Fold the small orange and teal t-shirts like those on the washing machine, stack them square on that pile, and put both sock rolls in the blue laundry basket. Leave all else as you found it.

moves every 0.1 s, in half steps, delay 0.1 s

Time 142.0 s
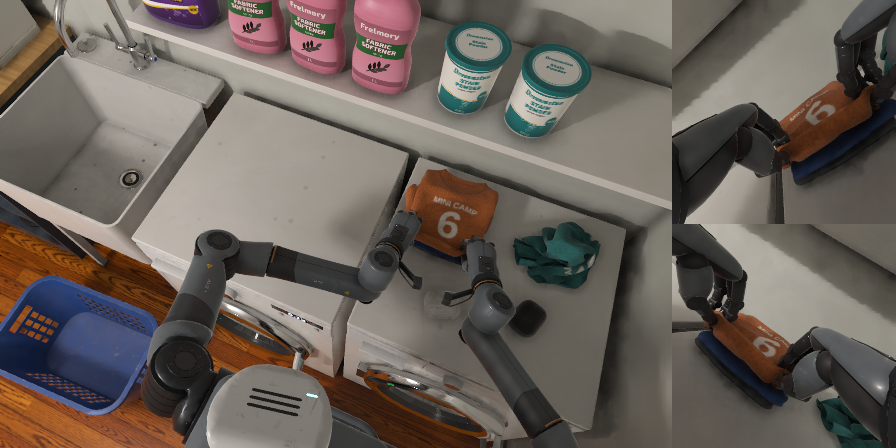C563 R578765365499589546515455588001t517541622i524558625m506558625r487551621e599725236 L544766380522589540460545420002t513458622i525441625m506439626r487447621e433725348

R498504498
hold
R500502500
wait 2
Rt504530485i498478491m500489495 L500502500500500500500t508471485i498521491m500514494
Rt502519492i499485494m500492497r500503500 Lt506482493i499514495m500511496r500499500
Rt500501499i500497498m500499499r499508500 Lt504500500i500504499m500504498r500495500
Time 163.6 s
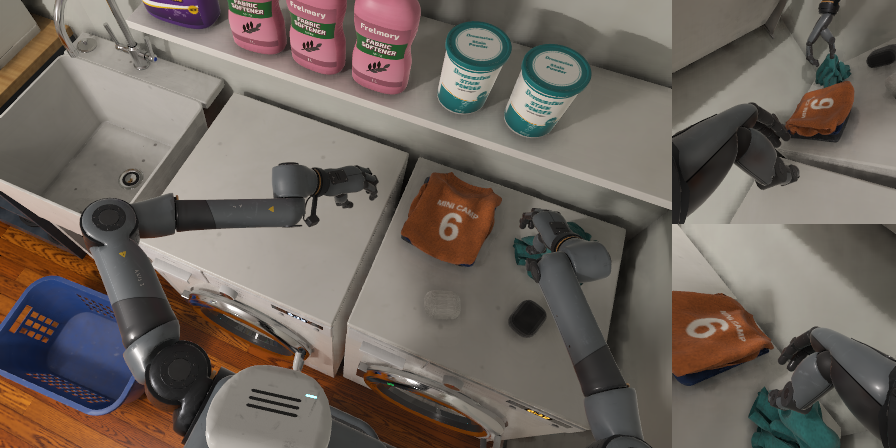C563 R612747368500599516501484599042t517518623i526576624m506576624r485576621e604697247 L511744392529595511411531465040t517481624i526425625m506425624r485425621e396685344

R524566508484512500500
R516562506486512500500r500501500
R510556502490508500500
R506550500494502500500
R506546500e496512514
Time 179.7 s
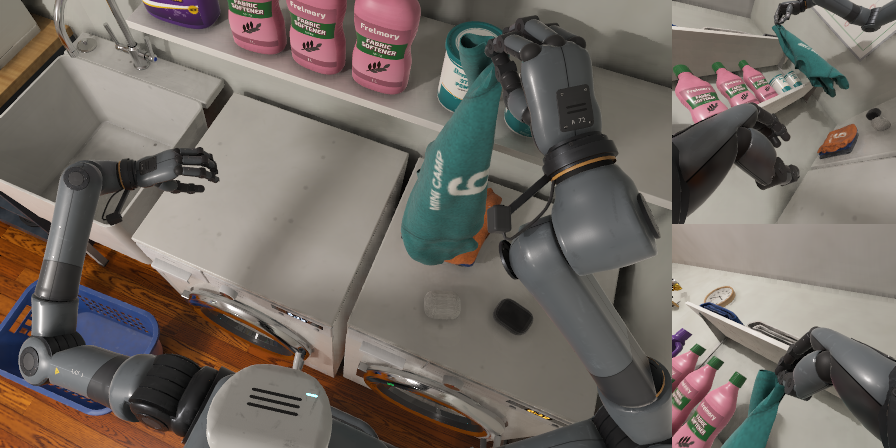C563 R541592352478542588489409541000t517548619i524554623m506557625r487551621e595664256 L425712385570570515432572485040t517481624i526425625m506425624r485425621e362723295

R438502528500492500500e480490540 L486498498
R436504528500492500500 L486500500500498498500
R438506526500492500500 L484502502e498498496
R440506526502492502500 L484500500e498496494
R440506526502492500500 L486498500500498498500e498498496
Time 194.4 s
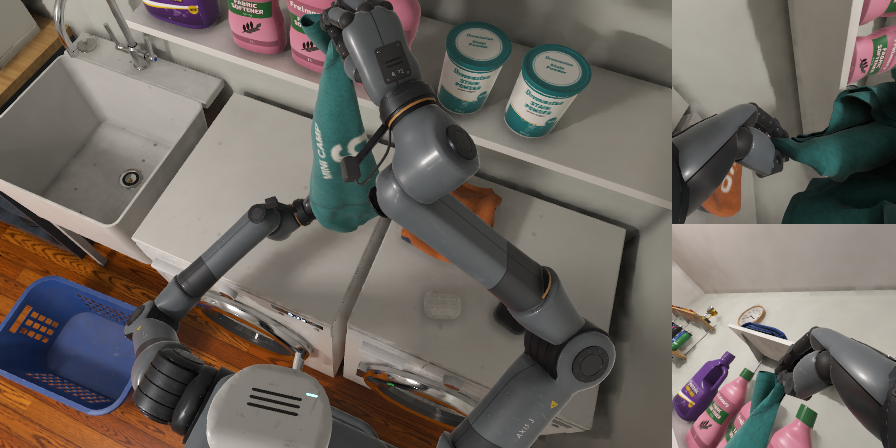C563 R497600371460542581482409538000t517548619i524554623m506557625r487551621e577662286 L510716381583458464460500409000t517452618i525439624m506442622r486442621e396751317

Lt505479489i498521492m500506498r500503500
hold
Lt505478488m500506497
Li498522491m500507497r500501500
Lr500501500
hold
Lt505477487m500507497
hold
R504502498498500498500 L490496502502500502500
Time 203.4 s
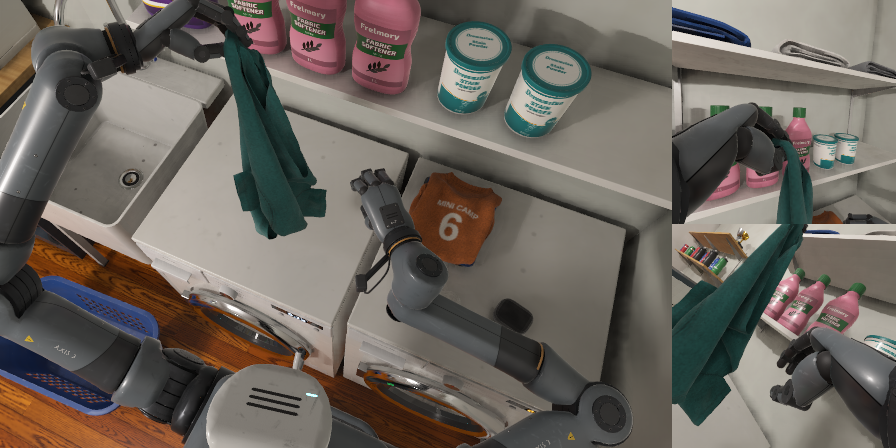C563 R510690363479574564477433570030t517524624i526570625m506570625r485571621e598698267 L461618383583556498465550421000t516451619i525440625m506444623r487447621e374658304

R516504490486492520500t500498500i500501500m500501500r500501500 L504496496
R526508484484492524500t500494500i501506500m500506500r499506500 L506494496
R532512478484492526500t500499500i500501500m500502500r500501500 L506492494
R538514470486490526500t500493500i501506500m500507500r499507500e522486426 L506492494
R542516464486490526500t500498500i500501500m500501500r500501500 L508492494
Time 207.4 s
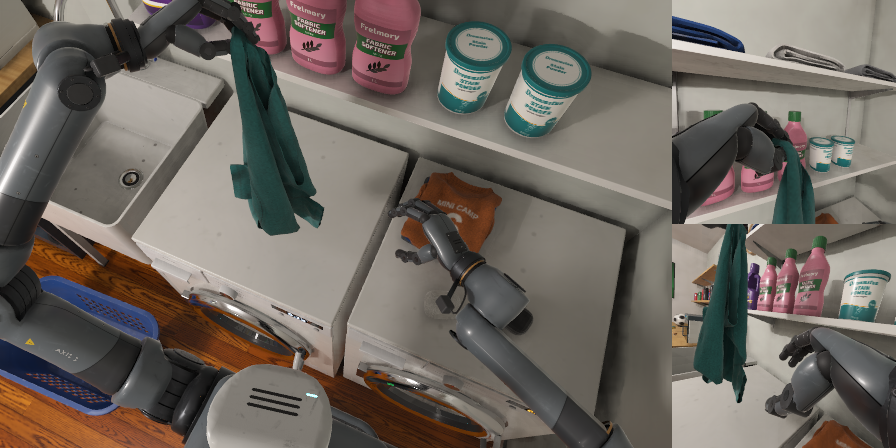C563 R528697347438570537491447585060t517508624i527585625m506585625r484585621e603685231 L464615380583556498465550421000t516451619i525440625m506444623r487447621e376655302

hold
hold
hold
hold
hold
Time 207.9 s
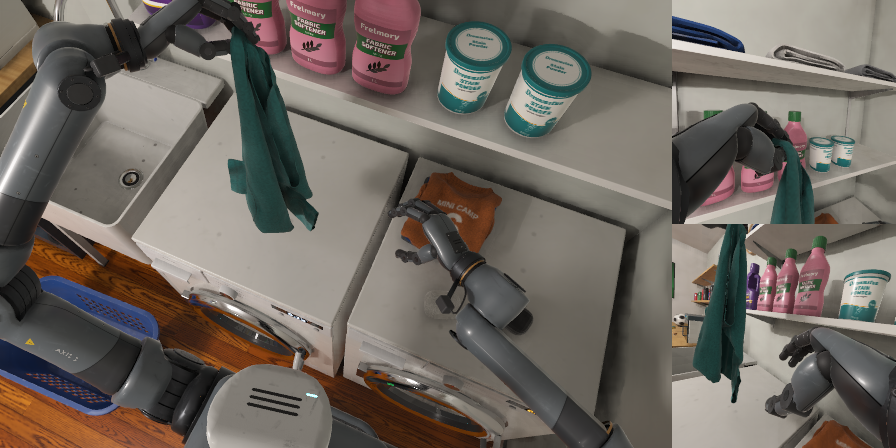C563 R528697347438570537491447585060t517508624i527585625m506585625r484585621e603685231 L464615380583556498465550421000t516451619i525440625m506444623r487447621e376655302

hold
hold
hold
hold
hold
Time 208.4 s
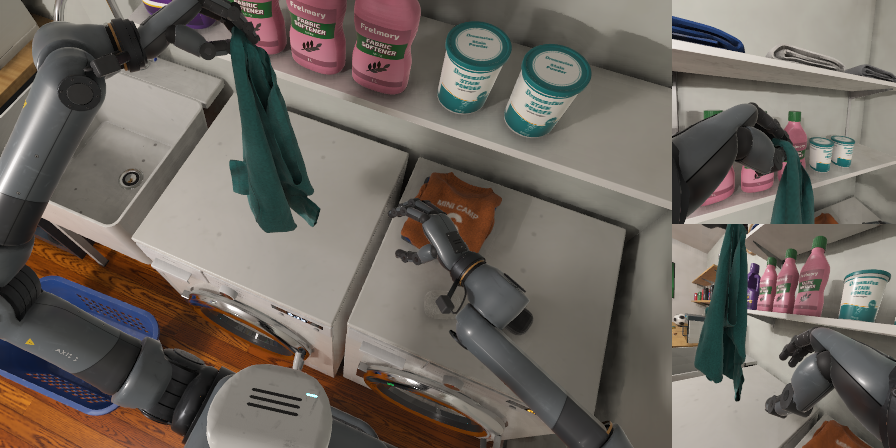C563 R528697347438570537491447585060t517508624i527585625m506585625r484585621e603685231 L464615380583556498465550421000t516451619i525440625m506444623r487447621e376655302

hold
hold
hold
hold
hold
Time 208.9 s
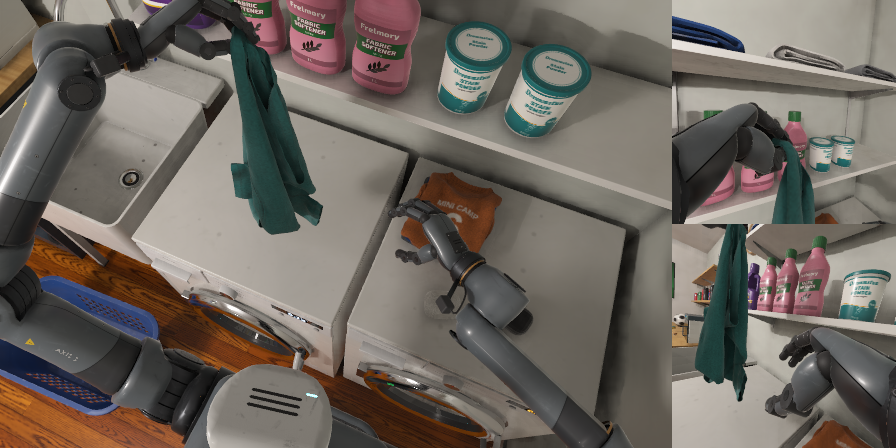C563 R528697347438570537491447585060t517508624i527585625m506585625r484585621e603685231 L464615380583556498465550421000t516451619i525440625m506444623r487447621e376655302

hold
hold
hold
hold
hold
hold
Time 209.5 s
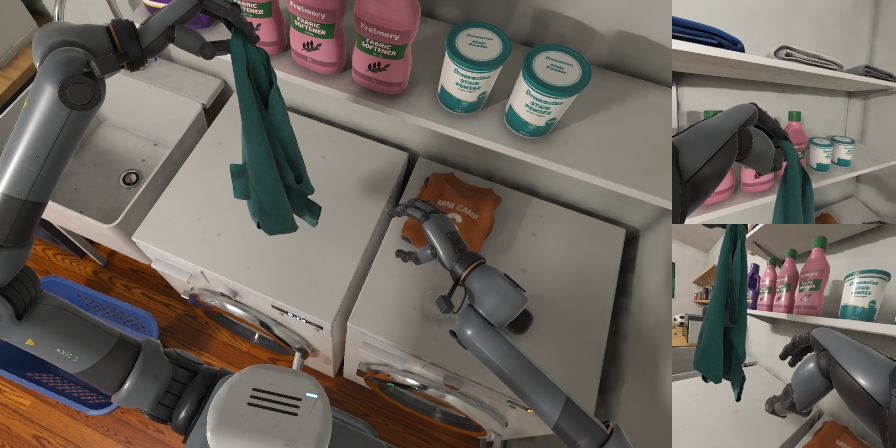C563 R528697347438570537491447585060t517508624i527585625m506585625r484585621e603685231 L464615380583556498465550421000t516451619i525440625m506444623r487447621e376655302

hold
hold
hold
hold
hold
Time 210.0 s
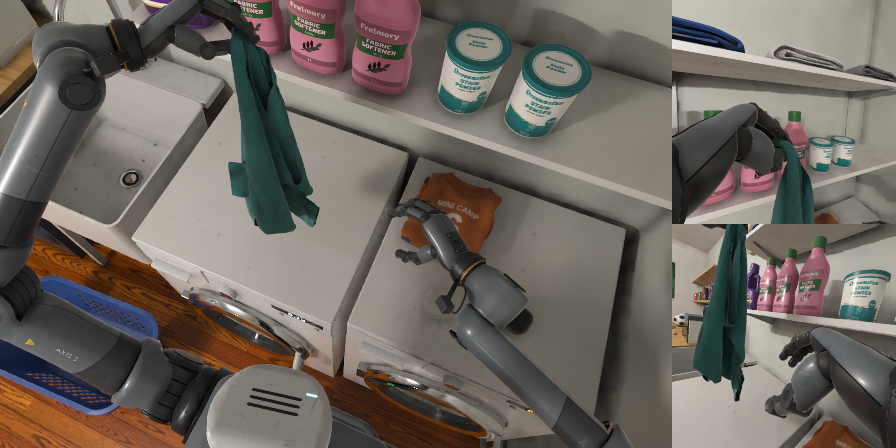C563 R528697347438570537491447585060t517508624i527585625m506585625r484585621e603685231 L464615380583556498465550421000t516451619i525440625m506444623r487447621e376655302

hold
hold
hold
hold
hold
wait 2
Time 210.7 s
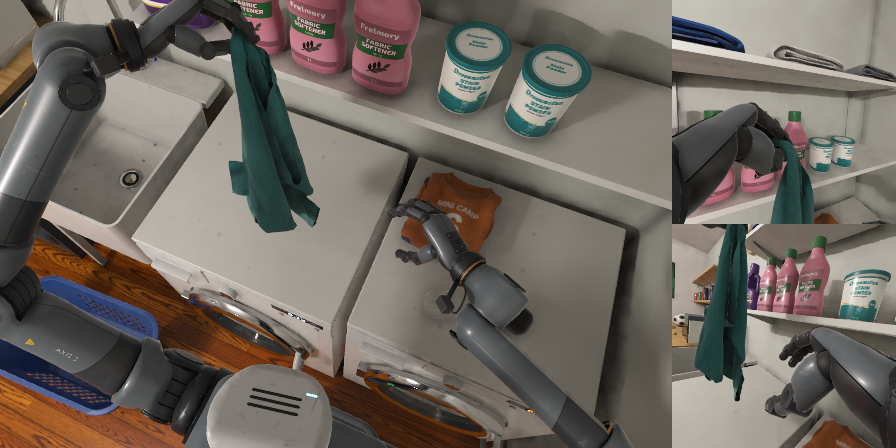C563 R528697347438570537491447585060t517508624i527585625m506585625r484585621e603685231 L464615380583556498465550421000t516451619i525440625m506444623r487447621e376655302

hold
hold
hold
hold
hold
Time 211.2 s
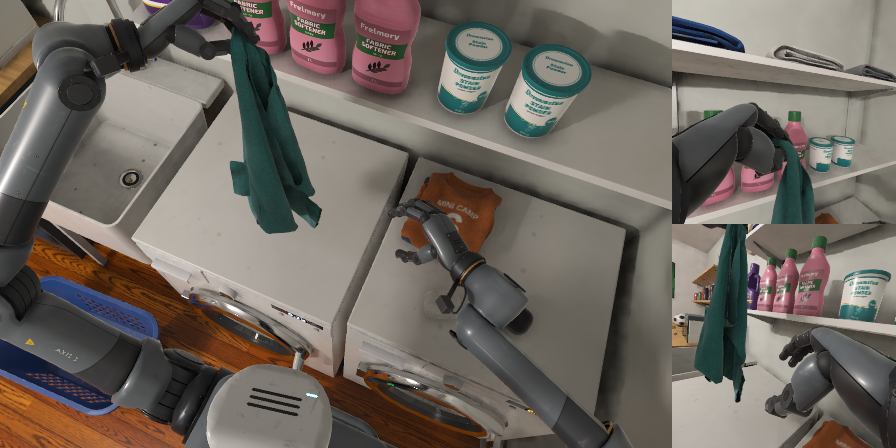C563 R528697347438570537491447585060t517508624i527585625m506585625r484585621e603685231 L464615380583556498465550421000t516451619i525440625m506444623r487447621e376655302

hold
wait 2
R494500504498500506500
R490500508494498514500r500499500
R486502512488498520500t500501500i500499500m500499500
R484502514486498524500t500502500
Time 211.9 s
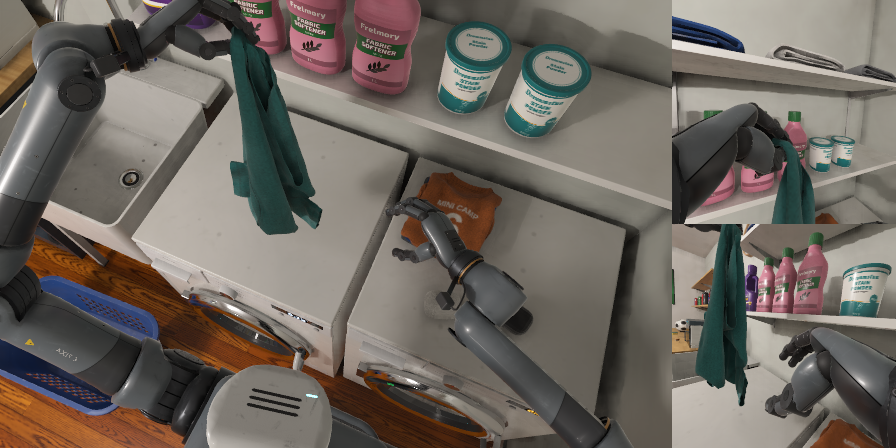C563 R526697348433566534494450586060t517508624i527585625m506585625r484585621e604686233 L464615380583556498465550421000t516451619i525440625m506444623r487447621e376655302

R482502516486498526500t500504500i500498500r500499500
R482502516486498526500t500502500m500499500r500499500
R482502516484498528500t500503500i500498500m500498500
R484502516484498528500t501500500i500499500m500499500r500499500
R482502514486498526500t500499500
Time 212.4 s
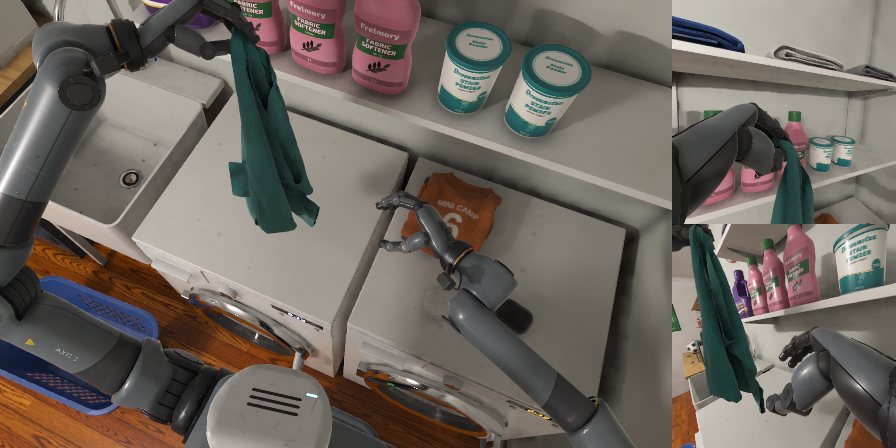C563 R520697353418551524503462593055t517512624i527583625m506583625r484584621e604692241 L464615380583556498465550421000t516451619i525440625m506444623r487447621e376655302

R482504516486498526500t500500499m500499500r500499500
R482504516484498526500t499500500r500499500
R480502514484498526500r500498500
R480502514486498526500t500501500i500499500r500499500
R482504516486498526500i500499500r500499500
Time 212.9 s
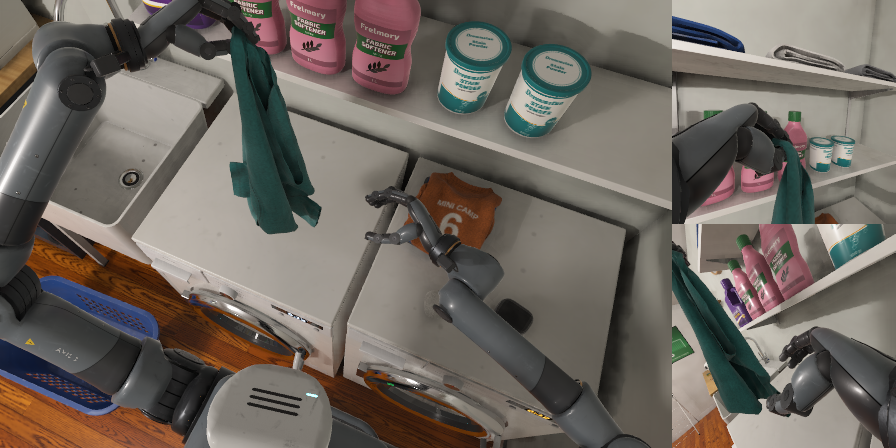C563 R515697356407532516508477597055t516511624i527582625m506582625r484582621e604698248 L464615381583556498465550421000t516451619i525440625m506444623r487447621e376655302

R482504516484500528500t501505500i500498500m500498499
R480502514484500528500t500501500r500499500
R482502514486498526500m500499500
R482504514486498526500t499500500r500499500
R484504512488498522500t500499500
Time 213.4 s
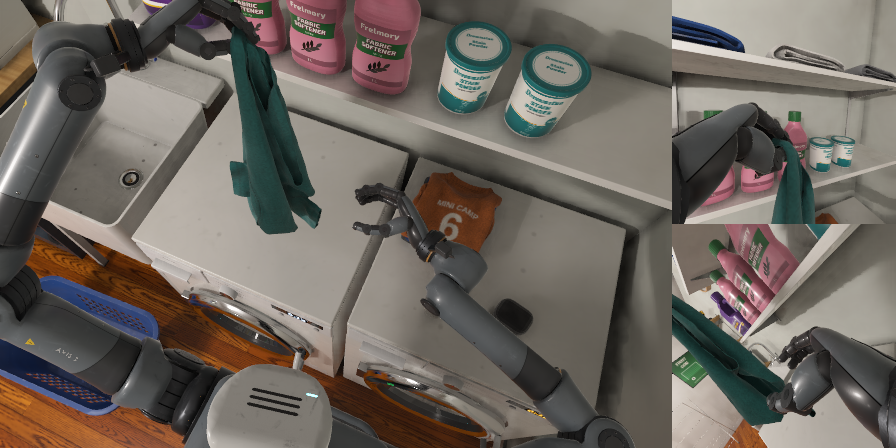C563 R508697361401507511510495599050t517514623i527581625m506581625r484581621e601711256 L464615381583556498465550421000t516451619i525440625m506444623r487447621e376655302

R488502510492500516500
R494500504496500508500
hold
hold
hold
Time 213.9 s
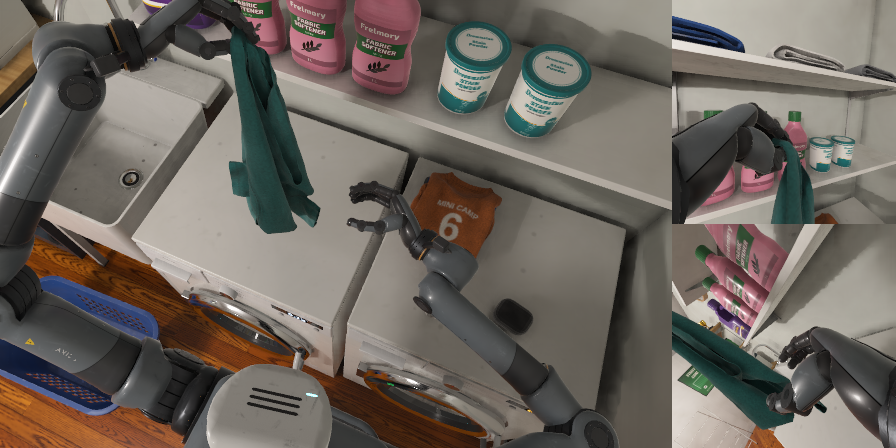C563 R507698362401500510510500599051t517513623i527581625m506581625r484581621e599715258 L464615380583556498465550421000t516451619i525440625m506444623r487447621e376655302

hold
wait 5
R486488504500502500500t500501500r500499500
R472476508500504500500t500505500i500497500m500498500r500497500
R460466512500508500500t500502500i500498500r500498500
R454458514500510500500t500505500i500497500r500497500
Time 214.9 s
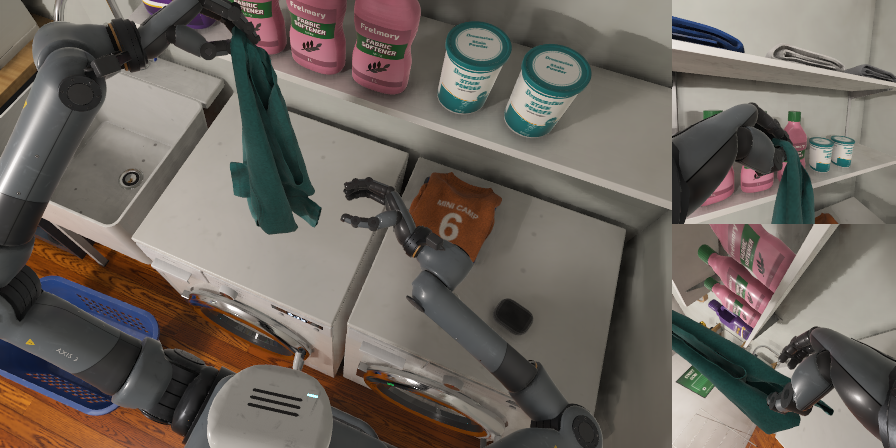C563 R503694363401501512512500599048t517515623i526579625m506580625r485579621e596721261 L464615380583556498465550421000t516451619i525440625m506444623r487447621e376655302

R454458514500510502500t501512498i499493499m500495499
R456464512500510502500t500499500i500499500m500499500r500497500
R458470510500512500500t500504500i500496500m500497500
R460476508500510500500t500496501i500501500
R462484508500508500500
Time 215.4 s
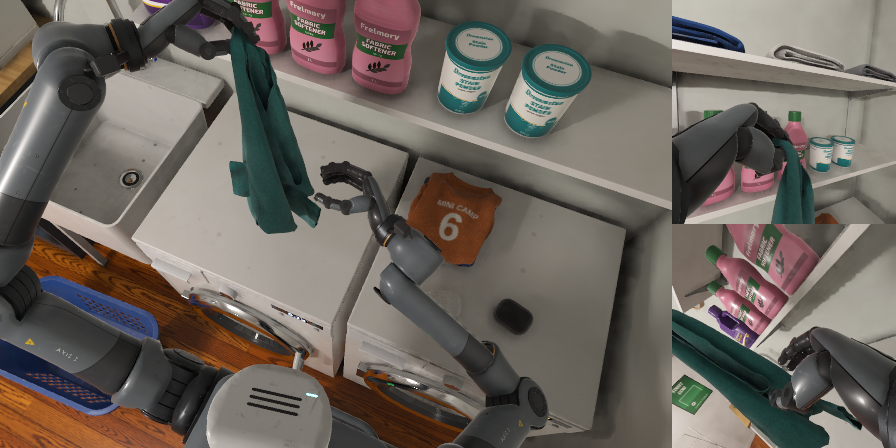C563 R491685367402500522522500598038t517521623i526574625m506576625r485576621e582735274 L464615381583556498465550421000t516451619i525440625m506444623r487447621e376655302

R464490508i500501500
R468492508502504500500
R470494508
R472494506500502502500
R476496506500502502500
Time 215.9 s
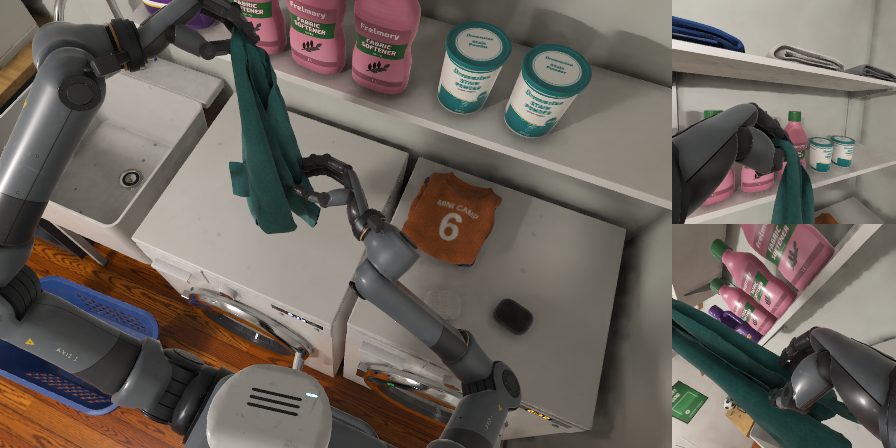C563 R482682370403500526526500597040t517519624i526575625m506575625r485576621e572738282 L464615381583556498465550421000t516451619i525440625m506444623r487447621e376655302

R480496504500502500500
R486498502
R494500500500502500500
hold
hold
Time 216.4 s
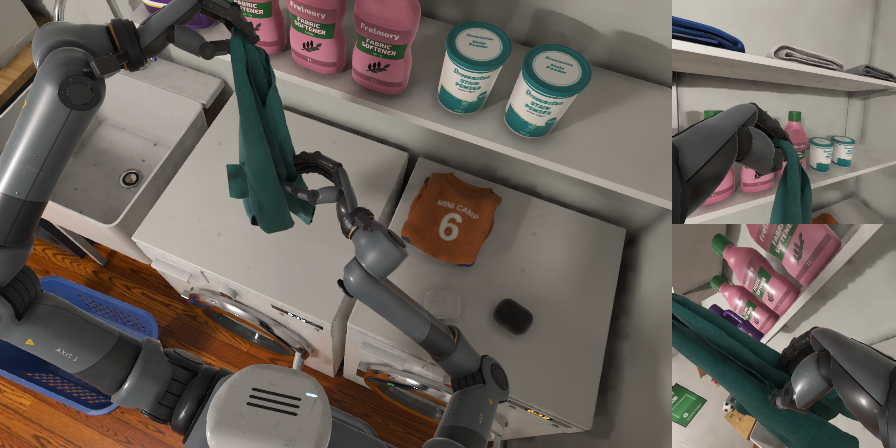C563 R478682371404500527527500596040t517519624i526575625m506575625r485576621e568739285 L464615381583556498465550421000t516451619i525440625m506444623r487447621e376655302

hold
hold
hold
hold
hold
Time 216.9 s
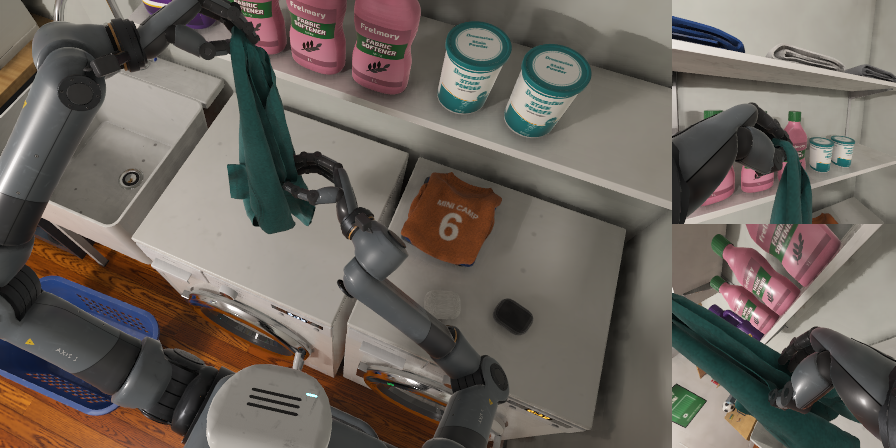C563 R478682371404500527527500596040t517519624i526575625m506575625r485576621e567739285 L464615381583556498465550421000t516451619i525440625m506444623r487447621e376655302

hold
hold
hold
hold
hold
hold
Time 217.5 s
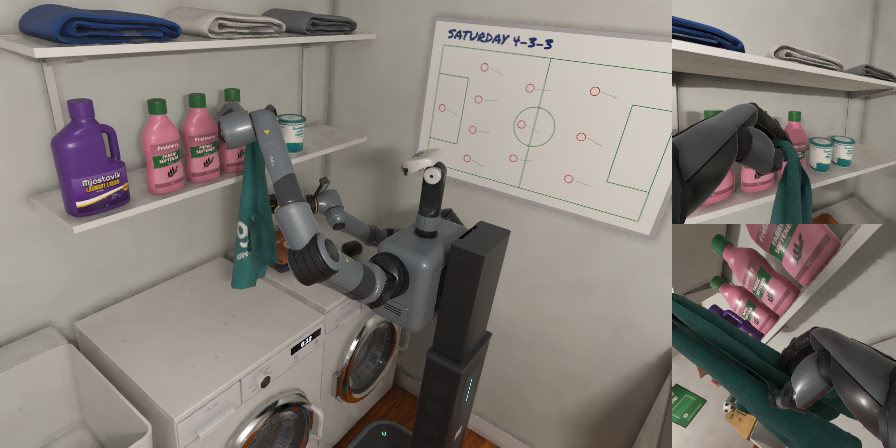C527 R458652576448500415415500552040t517519624i526575625m506575625r485576621e565709639 L445585565524556580567550445000t516451619i525440625m506444623r487447621e496625460

hold
hold
R495500491t500501500i500499500m500499500r500499500
R491500484t500502500i500498500m500498500r500497500e488494495
R492498486t500505500m500499500r501494500e491494496
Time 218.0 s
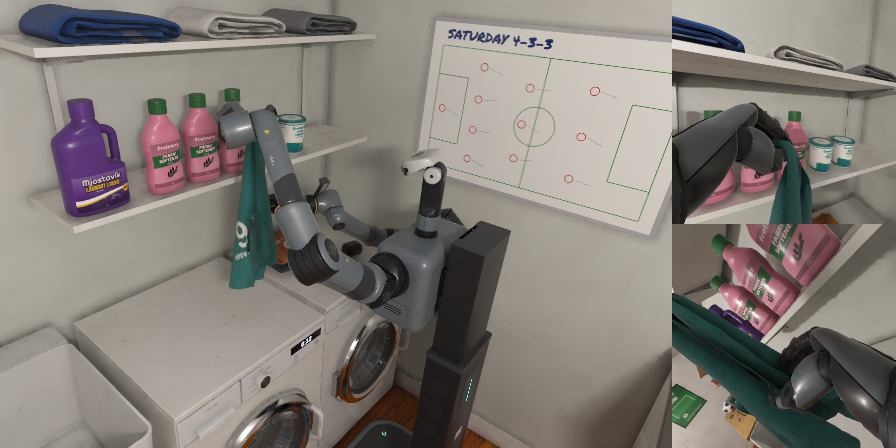C527 R458652576447500415415500553040t517519624i526575625m506575625r485575621e565709638 L445585565524556579567550445000t516451619i525440625m506444623r487447621e496625460

R496500493t500512498i500494499m500497499
Rt501518496i499490498m500495499r500496500
Rt501513497i499492499r500497500
Ri500495499m500496499r500496500
R500500500i500498500m500497500r500496500
